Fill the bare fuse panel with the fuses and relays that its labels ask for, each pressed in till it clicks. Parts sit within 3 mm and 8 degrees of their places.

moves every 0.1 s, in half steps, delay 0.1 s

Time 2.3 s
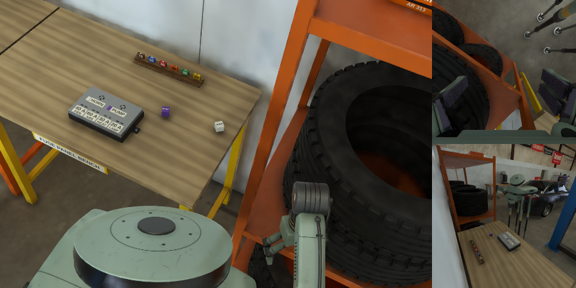C553 R573758357508599494402507482120e557735279

hold
B501503500
B503510499
B505520497
B508528496
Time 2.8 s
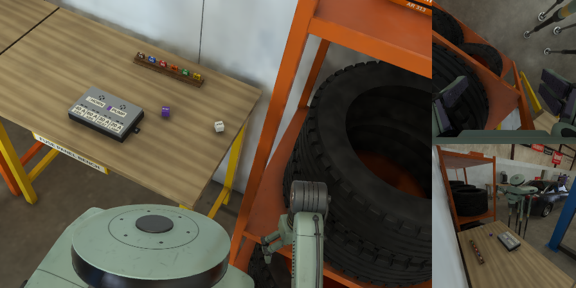C553 R570758359508600494402507483120e554735281

B509532496
B509532496
B508529496
B507523497
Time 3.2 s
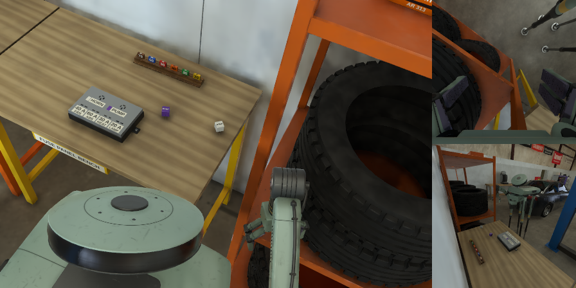C553 R559758367508599494402507484120e542735289

B504514499
hold
B500500500
B500500499
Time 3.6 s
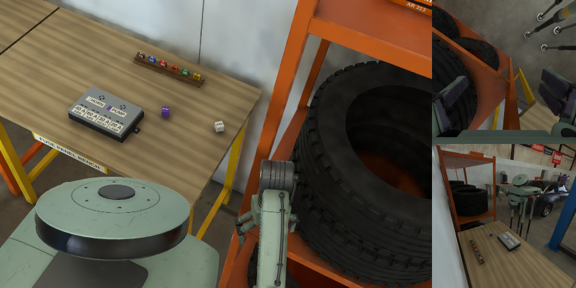C553 R556758369508599494402507484120e539735292

B501502499
B501504500
B501505500
B501506499
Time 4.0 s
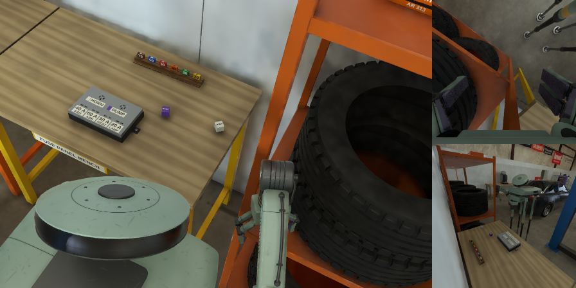C553 R555758370508599494401507484120e538735292

B502507499
B502507499
B502508499
B503508499
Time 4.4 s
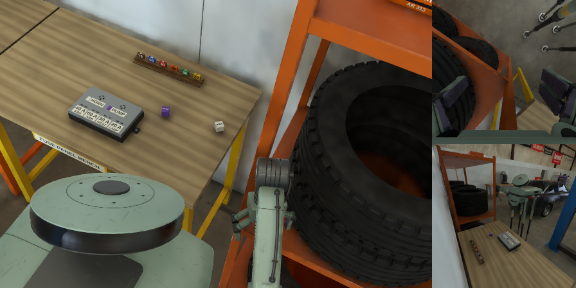C553 R553758372508599494401507485120e536735294

B503509499
B503509499
B502510499
B502510499
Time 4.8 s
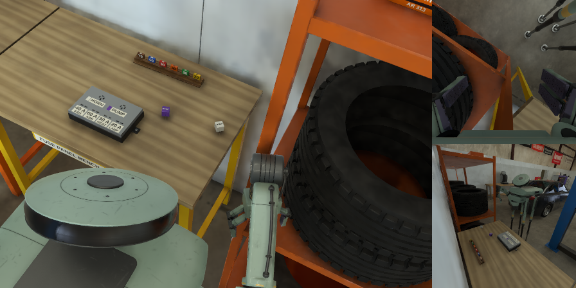C553 R550758374508599494401507485120e533735297

B503510499
B503510499
B503510498
B503510498
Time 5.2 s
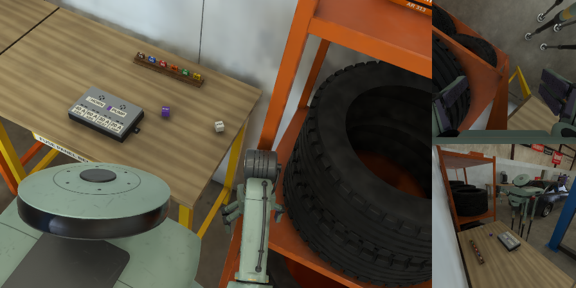C553 R547758377508599494401507485120e529735299

B503510499
B503509499
B502509499
B502509499
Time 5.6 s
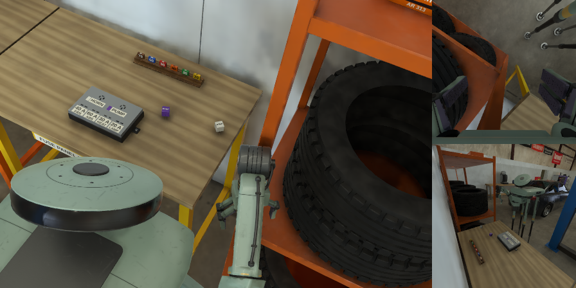C553 R544758379508599494401507486120e526735302

B502508499
B502507499
B502506499
B502506499
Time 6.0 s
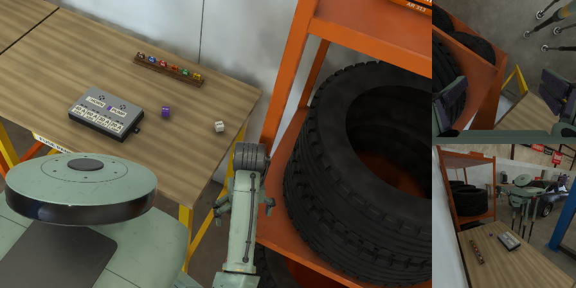C553 R541758381508599494401507486120e523735304

B501505499
B501504500
B501503500
B501502500
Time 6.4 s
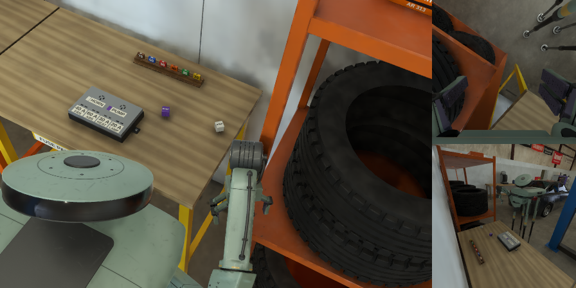C553 R540758382508599494401507486120e521735305

hold
hold
B500501500
B500502499
B501503499
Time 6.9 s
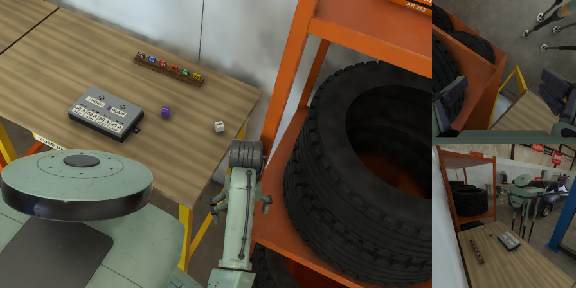C553 R540758383508599494401507486120e521735305

B501504500
B501504500
B501504499
B502505499
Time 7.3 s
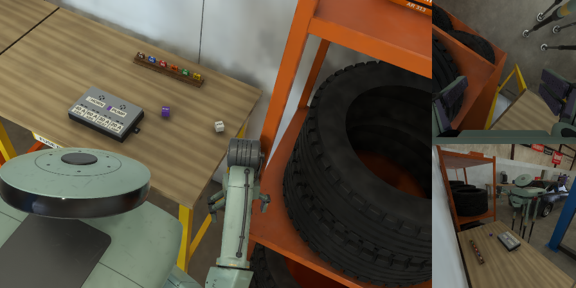C553 R538758384508599494401507486120e520735306

B502505500
B501504500
B501504499
B501503499
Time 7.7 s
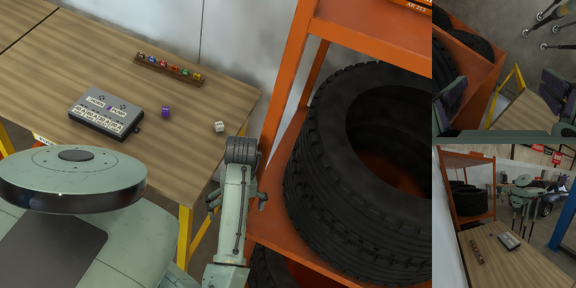C553 R537758385508599494401507486120e518735308

B501503500
hold
hold
hold
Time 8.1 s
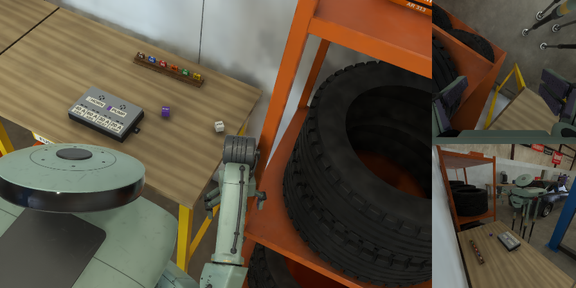C553 R536758386508600494401507487120e517735308

hold
hold
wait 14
B498504500
B494512500
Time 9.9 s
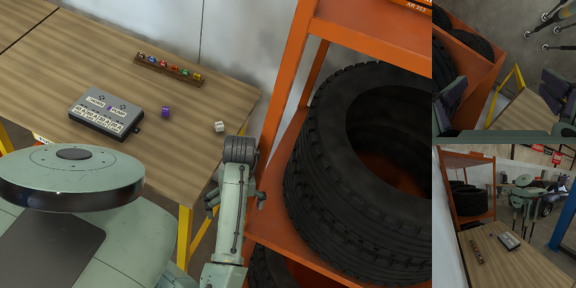C553 R536758385508599494401507487120e517735308

B488521500
B484528499
B482533499
B483533499
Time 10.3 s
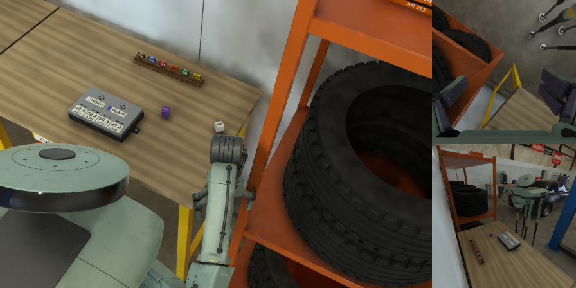C553 R525758384508599494401507487120e504735307

B485529499
B487524500
B491516500
B497507500
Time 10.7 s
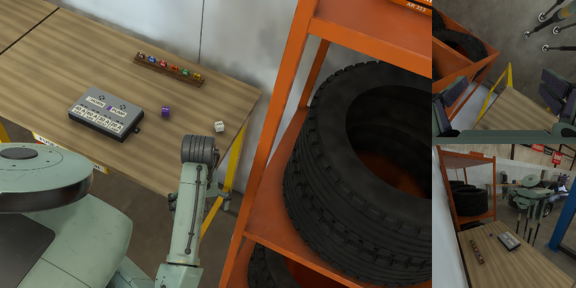C553 R511758384508599494401507487120e492735306

B504505499
B513511498
B521520497
B528528496
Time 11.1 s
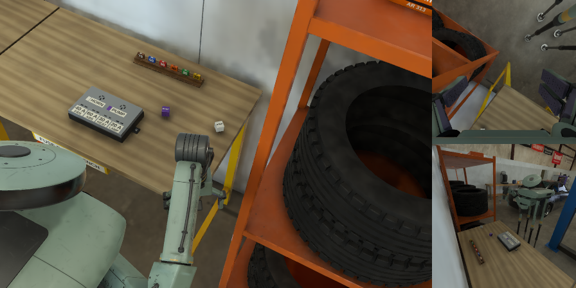C553 R509758387508600494401507487120e489735312

B533534496
B535536495
B535536495
B533533496
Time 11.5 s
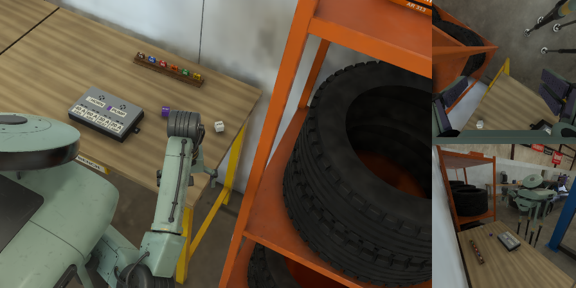C553 R503758406508599494401507489120e482735331

B528529496
B522522497
B513513498
B505505499
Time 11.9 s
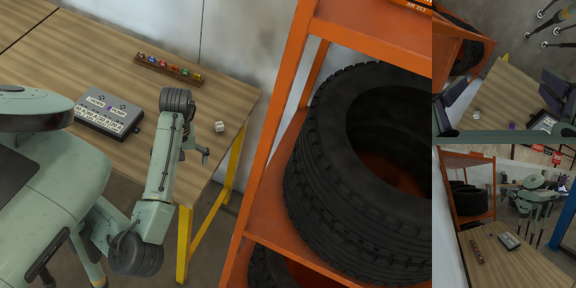C553 R498758421508599493401507490120e477735344

hold
hold
hold
hold
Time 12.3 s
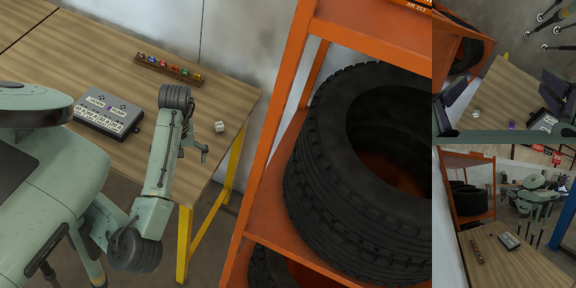C553 R498758421508599493401507490120e477735344

E498500
E481504
E454509
E430514
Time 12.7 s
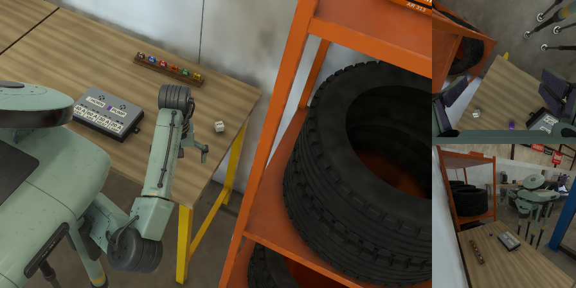C553 R498758421508599494401507490120e477735344

E423515
E440512
hold
hold
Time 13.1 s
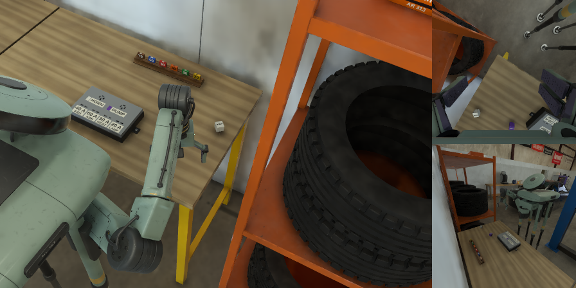C553 R498758421508599494401507490120e477735344

hold
hold
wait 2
R501500502500500500460
R506500515504506503460
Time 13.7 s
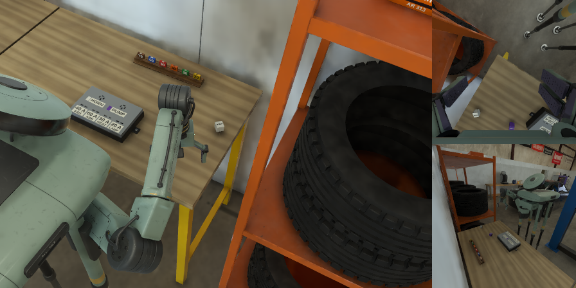C553 R498758421508599494401507490120e477735344

R512498532508512507460
R519498553513520511460e535502531
R523496569515526515460e540498542
R524498576514528518460e536488547
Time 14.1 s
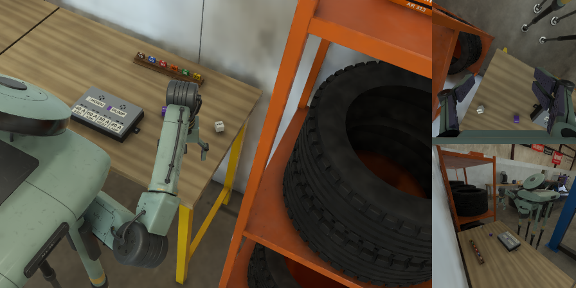C553 R501758430501600500400501502093e483734351

R521498577512530519460e542500550
R519500578510530519460e544504554
R520504580510528519460e536498551
R515504580508528519467e530492552
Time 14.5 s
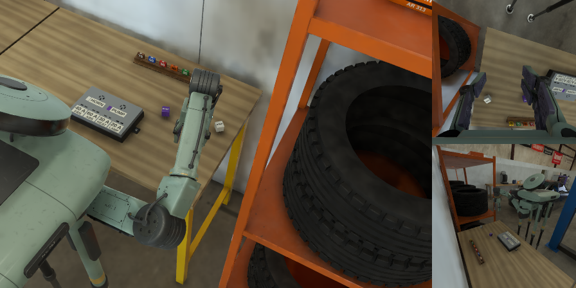C553 R506758447487599509404485524056e492733363

R513504579506530520500e537508557
R511506580504530520500e543522563
R509508581500530521500
R505510581497530520500
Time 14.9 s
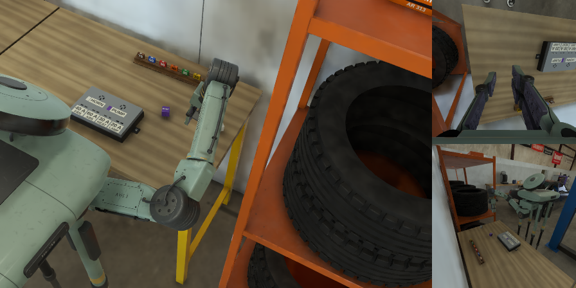C553 R509759465474595516415469543028e500735377

R503510582497530520500
R503512582497530520500
R501514583495530521500
R497514583492530520500e519520567
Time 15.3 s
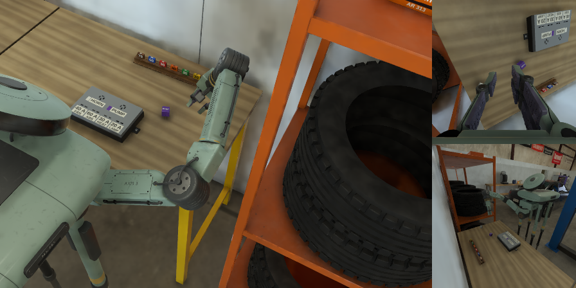C553 R510761483464591520433459562028e505736392

R494516582491530518500e518522568
R493518581491530518500e511512569
R490520580490530519500
R487520579489530517500
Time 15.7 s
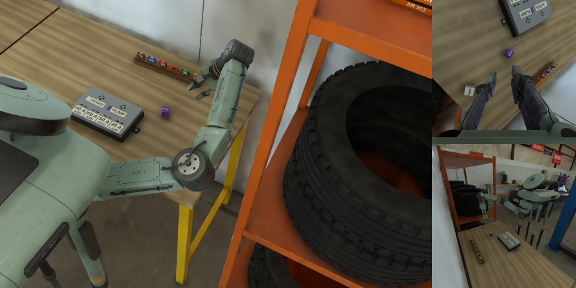C553 R508765502455586523456456578028e508740408

R486522580486528516500
R483522579486528516500
R480524578485530515500
R478524577485530515500e495524568
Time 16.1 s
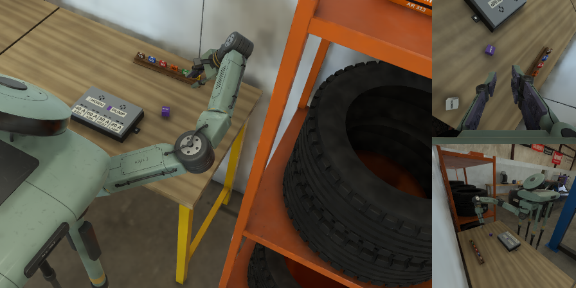C553 R505770519449582524480462590028e507742424

R477526576485528515500
R473528578482530514500
R472528576481530512500
R470526572483528511500
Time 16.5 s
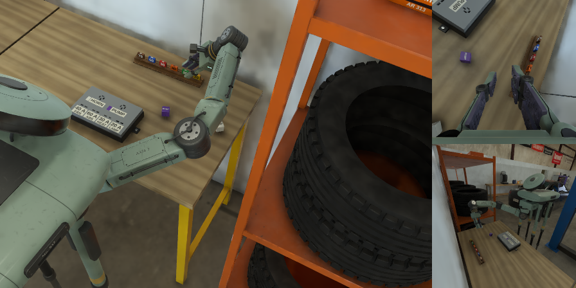C553 R499776536445580524505474596028e504747440

R468528571483528511500
R464530573481530512500e471508561
R464528569481528510500
R469522557486524507500
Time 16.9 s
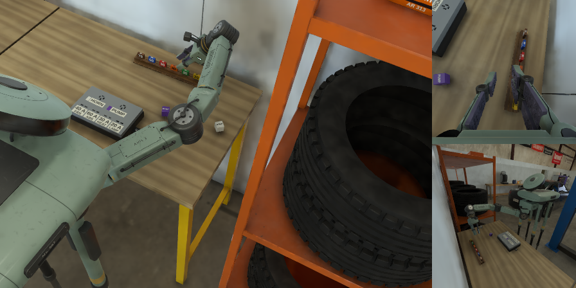C553 R492782552443578525527490596028e498749454

R474518545489520506500
R481514533490516503500
R487510523494510501500
R492504511498506501500
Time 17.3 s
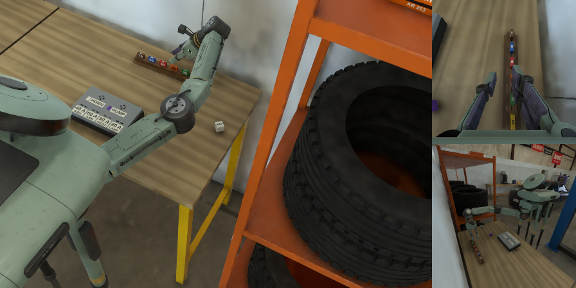C553 R486786561443578525540499592028e493751461

hold
hold
hold
R501510506500498500500
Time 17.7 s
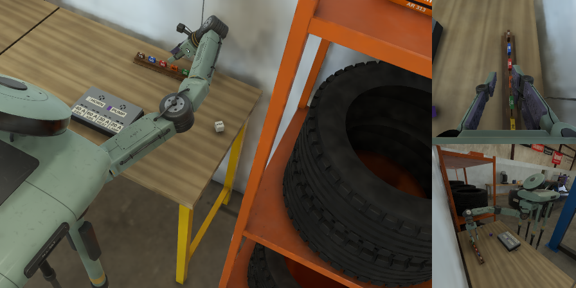C553 R486786562443578526542500591028e494751461

R500524513
R500540521500498500500
R501550524500498500500
R502550517500498500500
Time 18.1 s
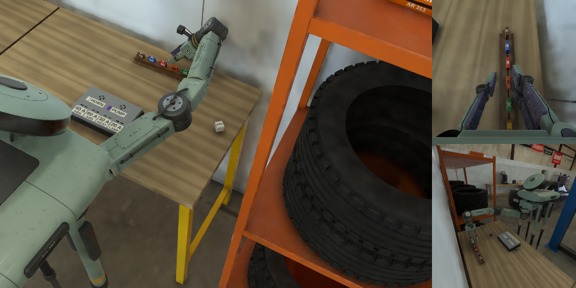C553 R486792565443578525540500591028e490756466

R500544509
R499530503e502508504
R500518500
R500508500
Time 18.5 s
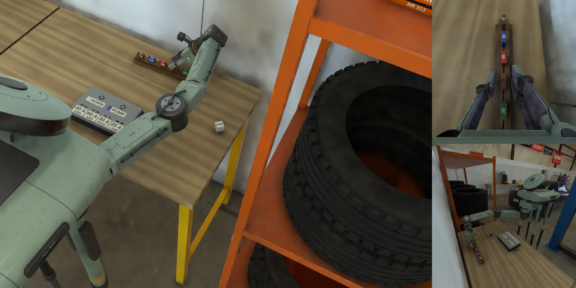C553 R486801567443578525540500592028e490759467

hold
hold
hold
R500498500500500500472
hold
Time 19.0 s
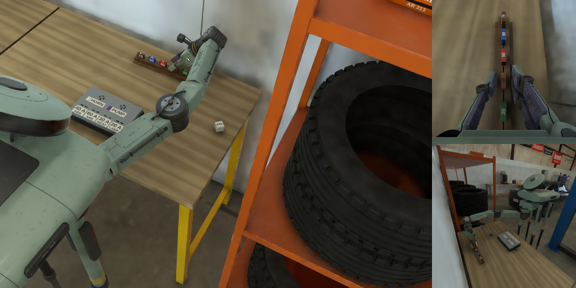C553 R486802567443578525540500592027e490759467

R500500500
hold
hold
hold
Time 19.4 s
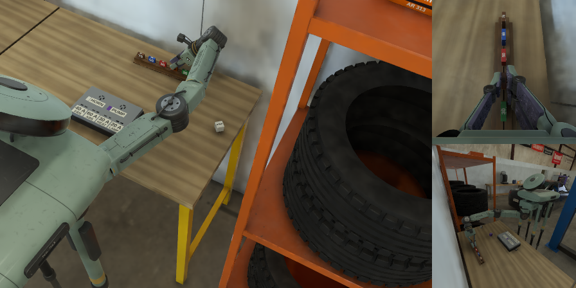C553 R486801567443578525540500592009e490759467

hold
hold
hold
hold
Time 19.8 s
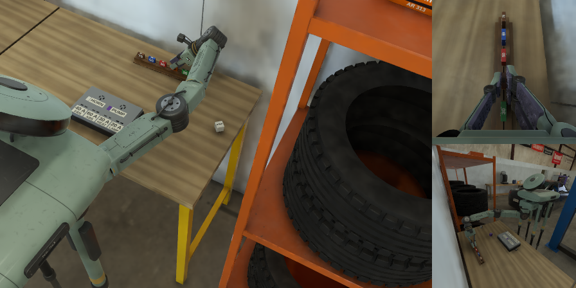C553 R486801567443578525540500592008e490759467

R500492500
R500478500
R493456495
R484432486
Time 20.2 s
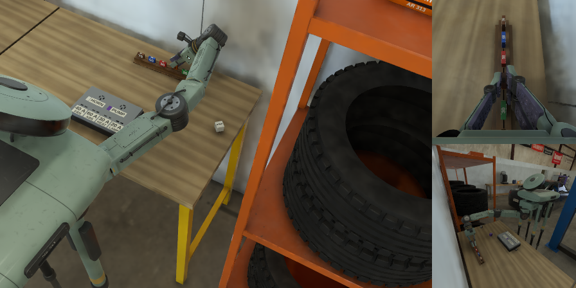C553 R485797567443578525540500592008e490757467

R467426472
R445436456e537450433
R427452443e543460423
R422468437498502501500e541484424
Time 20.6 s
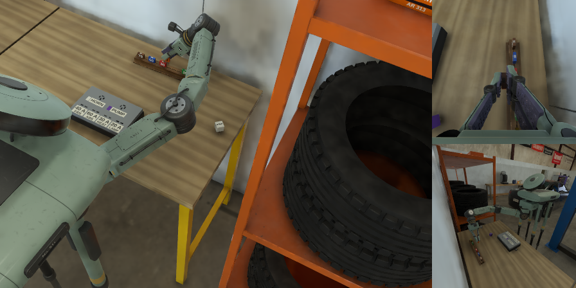C553 R474783558444579525540499592008e497747454

R418478435e535490429
R415484434499502503500e527482431
R414490432e524494442
R415494434e521508450
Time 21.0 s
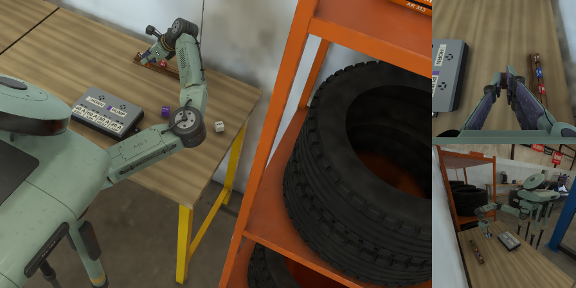C553 R456779544444579526542500591008e504744439

R416498436499500503500
R416500436498502501500
R414502432500502500500
R418504435e501476463
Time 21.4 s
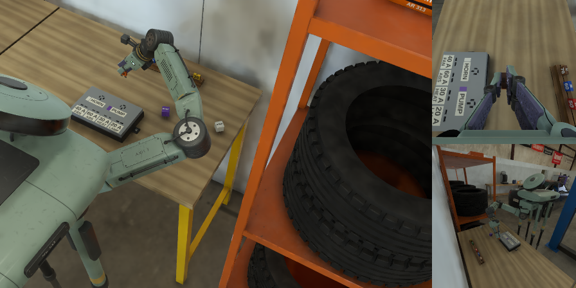C553 R437779529445579527544499590008e506742430

R416508436499500503500e498474470
R416512436499502503500e496474475
R420518438e496476480
R431524446
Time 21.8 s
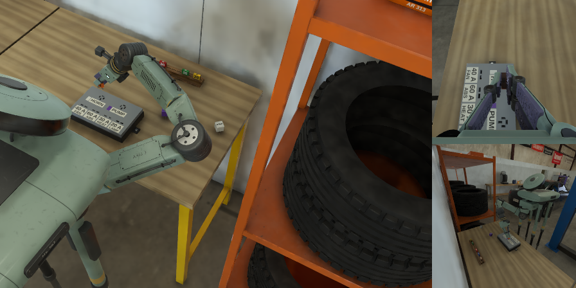C553 R419782515444578528545500589008e505736424

R445530456500500500500
R461534469
R477532483
R490526494
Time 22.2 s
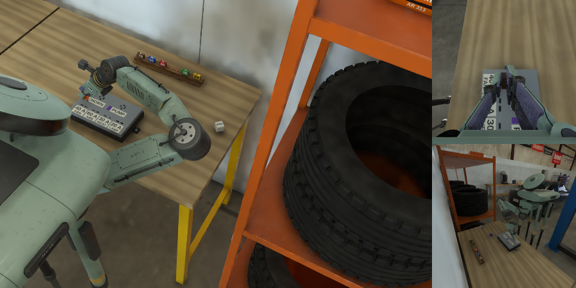C553 R410789508445578528545500589008e504734423

R497516499
R499508498
hold
hold
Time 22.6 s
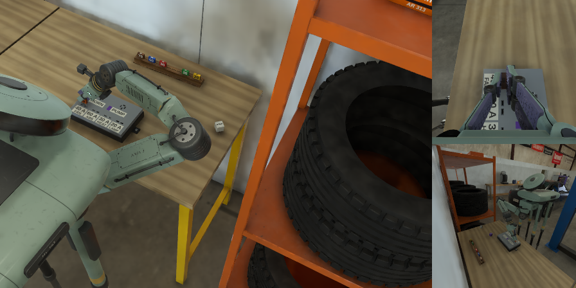C553 R410791507444578528545500589008e504734424

hold
R499500498
R497504495500498500500
R498506496
R499506498
R500510500
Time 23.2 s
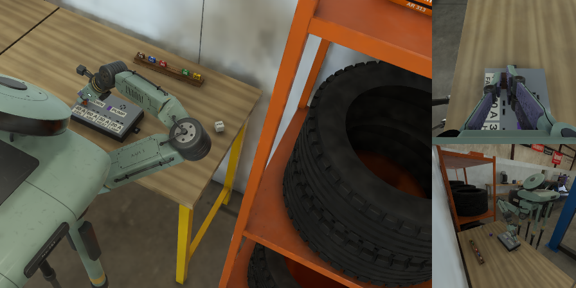C553 R409792507444578528544500590008e505735424

R500514500
R500518500
R500520500
R500520500
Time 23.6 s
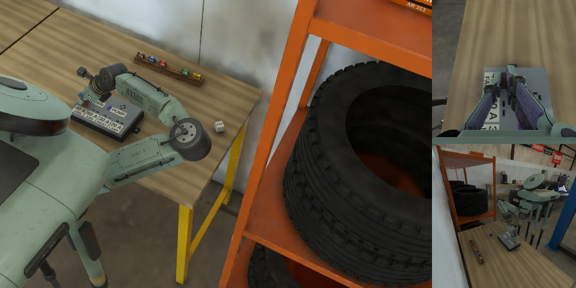C553 R409794507444578528544500590008e505736424

R500524500
R500526500e497498506
R500528500e497498508
R500530500e499502507
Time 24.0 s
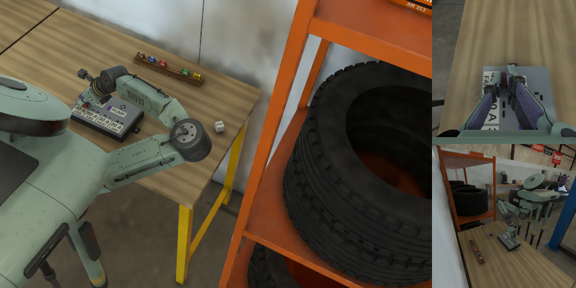C553 R409795507444577528544499590008e505736424

Re497502508
hold
hold
R500518500
